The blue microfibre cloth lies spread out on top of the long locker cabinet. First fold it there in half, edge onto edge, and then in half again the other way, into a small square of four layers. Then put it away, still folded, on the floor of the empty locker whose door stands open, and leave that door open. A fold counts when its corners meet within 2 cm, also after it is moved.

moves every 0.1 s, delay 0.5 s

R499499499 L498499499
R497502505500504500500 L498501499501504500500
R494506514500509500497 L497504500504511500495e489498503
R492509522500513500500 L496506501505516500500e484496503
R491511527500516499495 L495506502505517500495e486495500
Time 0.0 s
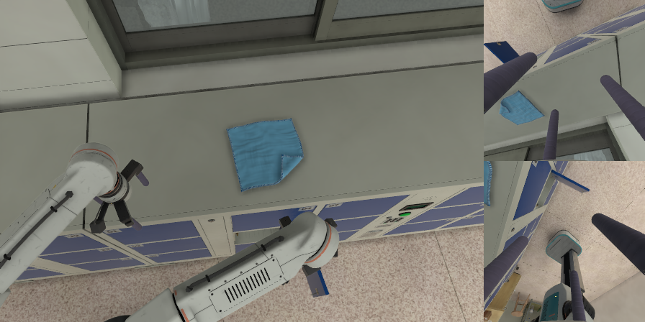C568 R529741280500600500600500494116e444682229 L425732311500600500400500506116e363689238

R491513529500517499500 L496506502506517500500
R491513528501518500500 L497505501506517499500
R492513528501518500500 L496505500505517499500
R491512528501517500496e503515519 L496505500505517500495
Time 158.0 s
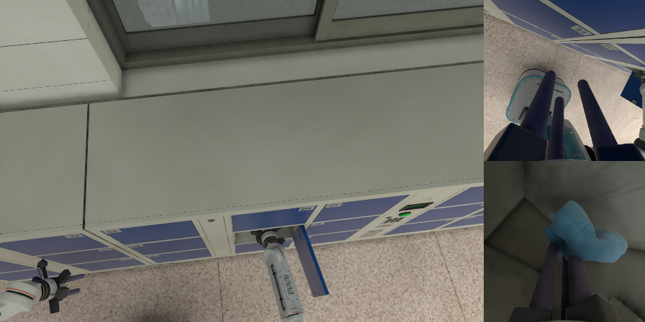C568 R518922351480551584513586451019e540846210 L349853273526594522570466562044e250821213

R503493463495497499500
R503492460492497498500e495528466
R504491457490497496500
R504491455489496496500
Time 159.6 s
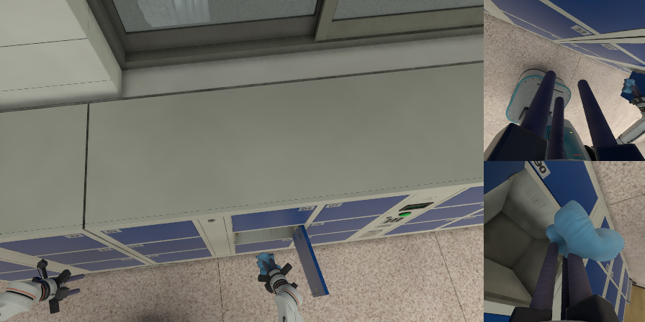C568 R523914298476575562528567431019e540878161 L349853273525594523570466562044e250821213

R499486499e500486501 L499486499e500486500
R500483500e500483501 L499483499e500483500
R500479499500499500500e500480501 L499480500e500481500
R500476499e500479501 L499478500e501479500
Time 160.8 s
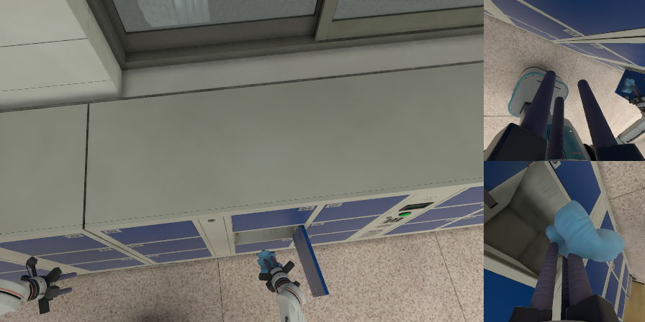C568 R524896298475575562528567431019e540863161 L349835273525594523570466562044e250805213

R499479499e500480500 L500480500e500481501
R499479499e500480500 L499480500e500480500
R499480499e500480500 L499480499e500480500
R500480500e500480501 L499481499e500481500
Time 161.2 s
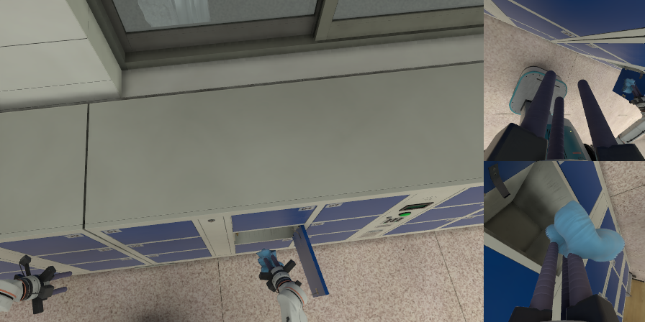C568 R524887298475575562528567431019e540855161 L349826273525594523570466562044e250796212

R500480499e500480501 L499481499e500482500
R499480499e500481500 L499481499e500482500
R499480499e500481501 L499480499e500481500
R499479500e500480501 L500480499e500481501
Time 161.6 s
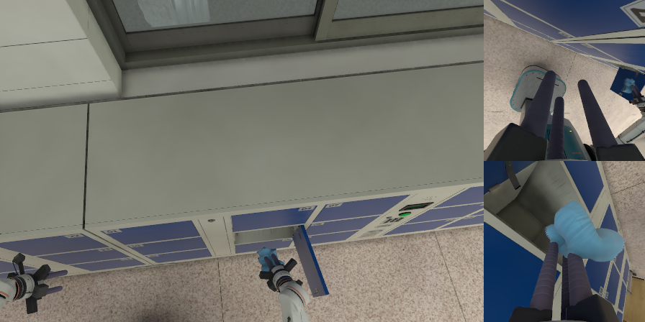C568 R523878298475575562528567431019e540846161 L349817273526594523570466562044e250787213

R499479500e500480501 L500480499e500481501
R499480499e500480500 L499481499e500481500
R500480499e500480500 L499481499e500481500
R500480499e500480500 L499480499e500481500
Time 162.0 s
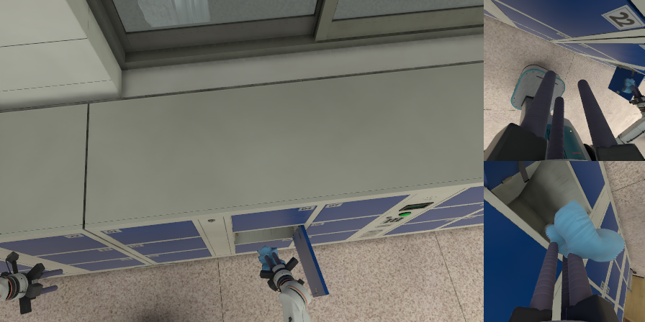C568 R523870298475575562528567431019e540837161 L349809273526594523570466562044e250778213

R499480499e500480501 L499480499e500481500
R499480499e500481501 L499481499e500481500
R499480499e500481501 L499481499e500481501
R499479499e500479501 L499480499e500480501
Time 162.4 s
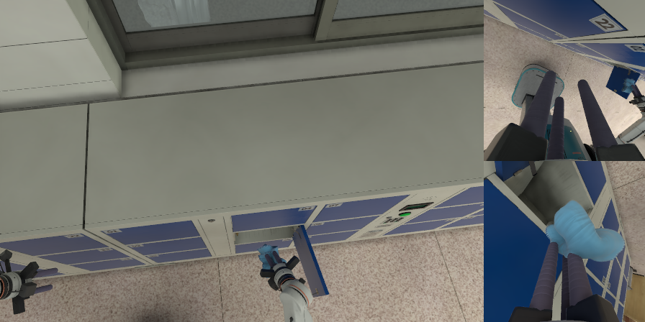C568 R523861298475575562528567431019e540829161 L349800273525594523570466562044e250770213

R499477500e500478501 L499478499e500479500
R500477500e501478501 L499478499e500479500
R500478499e500479501 L500479499e500479500
R499479499e500479500 L500480499e500480501
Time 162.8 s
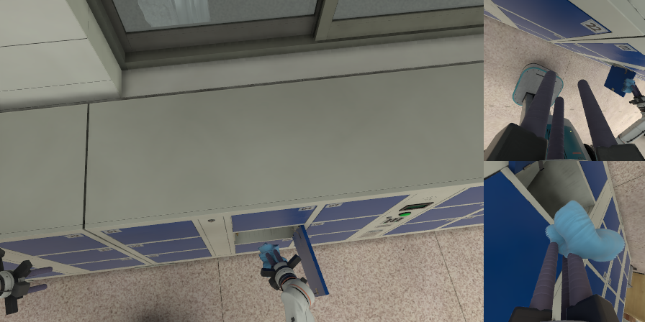C568 R523853298475575562528567431019e540820161 L349792273525594523570466562044e250761212

R499480499e500479500 L499480499e500480501
R499479499e500479501 L499479499e500480500
R499478499e500480501 L499479499e500480500
R499479499e500479501 L499480499e500480500
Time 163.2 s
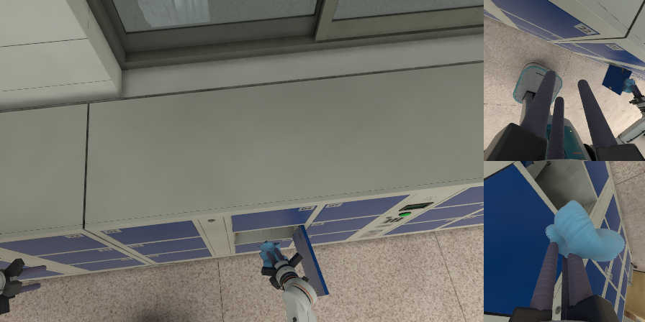C568 R524843298475575562528567431019e540811161 L349783273526594523570466562044e250752213

R499478499e500478501 L499479499e500480500
R499479499e500479501 L499479499e500480500
R499479499e500480501 L499480499e500480500
R499480499e500480501 L499481499e500481501
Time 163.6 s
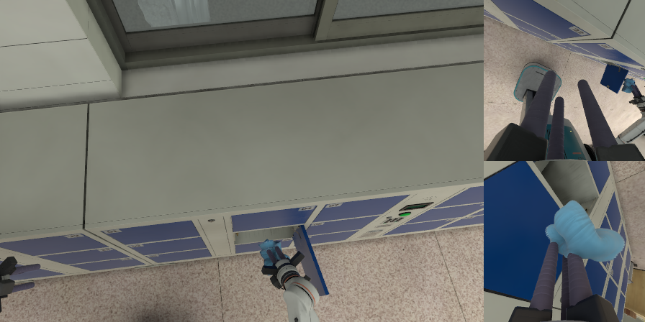C568 R524835298475575562528567431019e540802161 L349774273526594523570466562044e250743213

R499483499e500480500 L499484499e499482501
R499486499e500482500 L499487499e499485501
R500489500e500487501 L499490499e499489501
R500493500e500493501 L499493499e500494500
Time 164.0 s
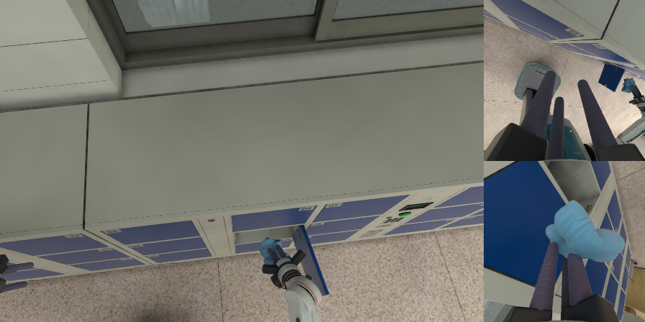C568 R523826298475575562528567431019e540793161 L349765273526594523570466562044e250734213

hold
R499497499
hold
hold
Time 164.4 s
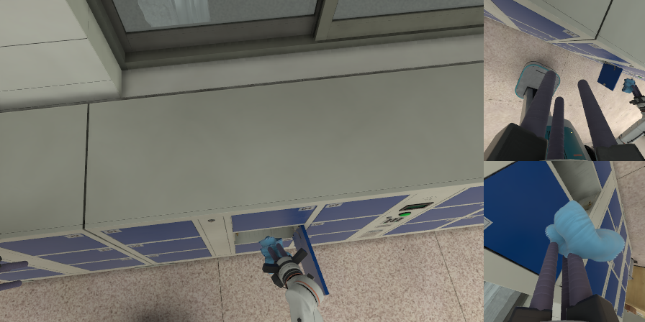C568 R523819298475575562528567431019e540785161 L349758273525594523570466562044e250726213

hold
R497487498
R496475498499499499500
R494463497497498499500
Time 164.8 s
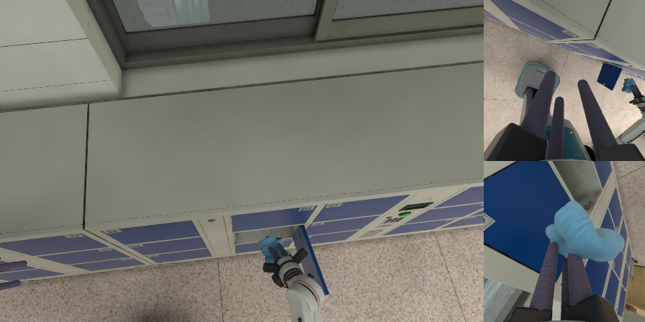C568 R524818298475575562528567431019e540783161 L349757273525594523570466562044e250725213

R492453497497497499500
R492449497497497499500 L499499499
R492449498497497499500 L501500500500499499503
R492449498497497498500 L509502504500495496500e501501507
R491449498497497498500 L519505508501492493506e502502512
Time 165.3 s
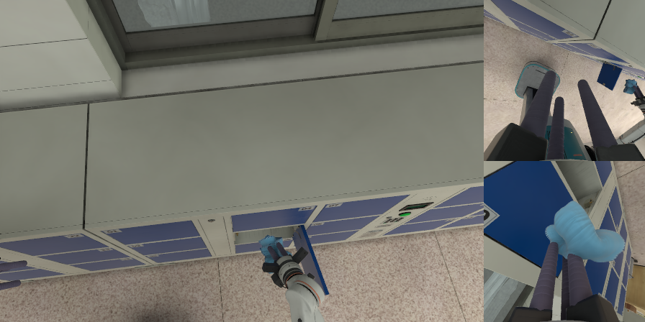C568 R523813297475575562528566431019e540782161 L349757273525594523570466562044e250725213

R488450500497495499500 L525508512501489490500e504500513
R484454504497493500500 L529510514501487488504e506497512
R475464513499489501500 L531510515501486488500e507494512
R467475521500485502500 L530509515501486488503
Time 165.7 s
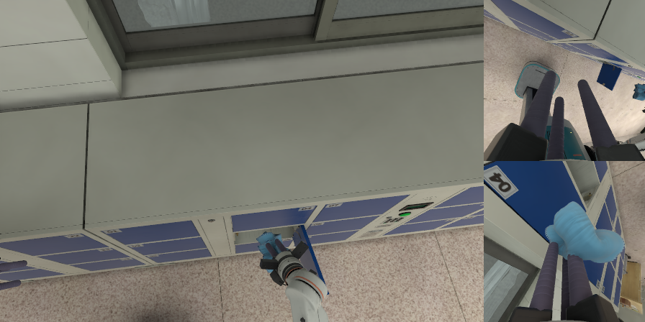C568 R520792296475578557532563429019e543775168 L349757273526594523570466563044e250725213

R464488526501483503500 L530509515501486487500
R463496528502483504500 L530509515501486487503
R464500527503483504500 L530509515501486488500
R465501527503483504500 L530508515501486488504
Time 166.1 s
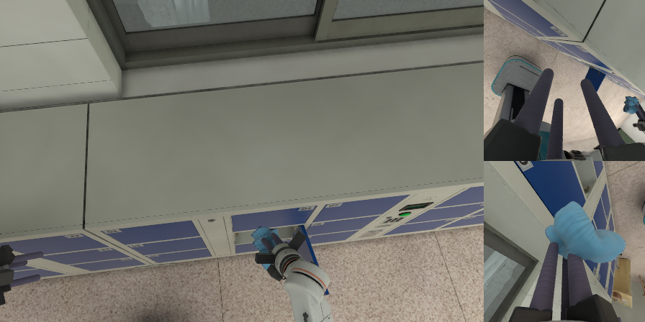C568 R515771297472581552538559429019e545765178 L360761278534590528554457573054e252724218

R465501527503483504500 L530509515501486487500
R464501527503483504500 L529509515502486487503e519487518
R464501527503483504500 L528509515502486488500e523486520
R465500526503483504500 L528508515501487488504
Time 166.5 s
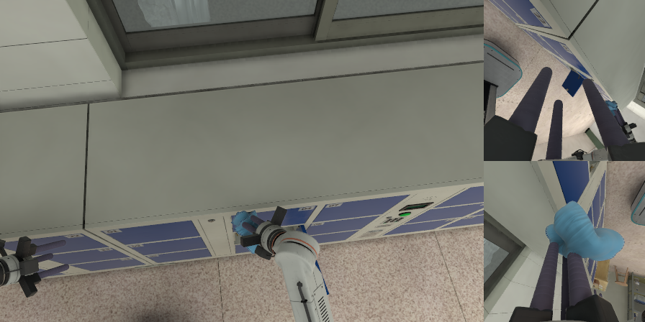C568 R500764308458579544552561440018e544753192 L374766286542583537528449581060e256720224

R467500524503484504500 L528508514501487488500
R468500523502485504500 L526508513501487489503
R468500523502485504500 L525507513501488489500e527499528
R467500524503484503500 L526507515501487488504e527506532
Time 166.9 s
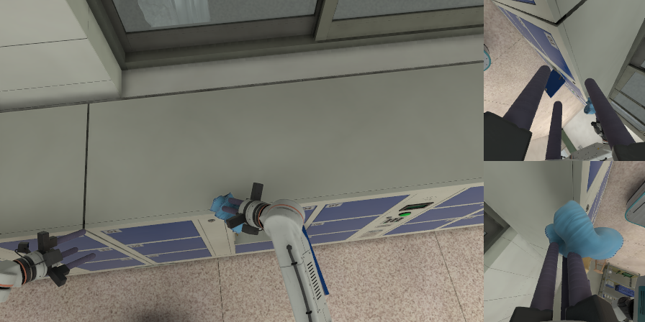C568 R484765321443575533562566457018e540744207 L387770293547574547501446584067e265713231

R467501524503484503500 L526509515501487488500e532505532
R467500524502484504500 L526508514502487489500e535504530
R471500521502486503500 L525506513502488489500
R476500517502489502500 L522506511501489490500
